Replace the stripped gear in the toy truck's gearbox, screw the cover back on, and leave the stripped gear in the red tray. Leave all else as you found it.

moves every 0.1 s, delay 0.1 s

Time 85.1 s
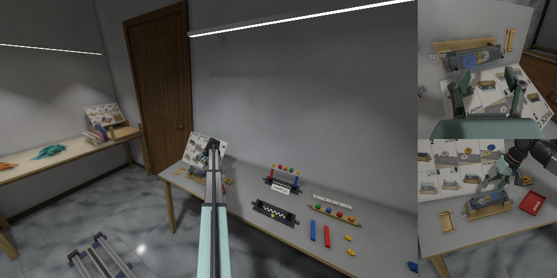C525 R485658488456585530433447552070e509613446

R495508504473552533500
R494508504471550534500
R495509504470547534500
R495509503471543533500
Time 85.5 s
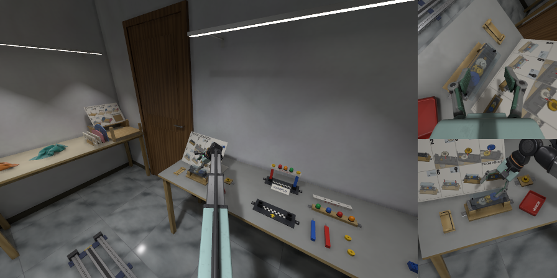C525 R483661490445575537503457590070e513620444

R496507503476534527500
R497504501483523520500
R499503501491512511500
hold
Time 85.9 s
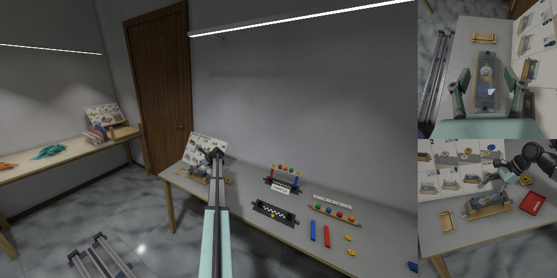C525 R481663491437566542552495585070e515627442

R500500500
hold
hold
R500505500
R500510500
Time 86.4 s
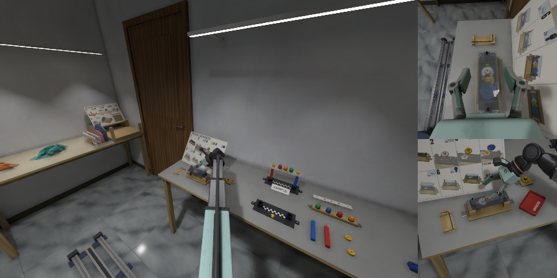C525 R482664491436564543555500583070e516628442

R499515500
R499517500
R500517499
R500515500499501500500
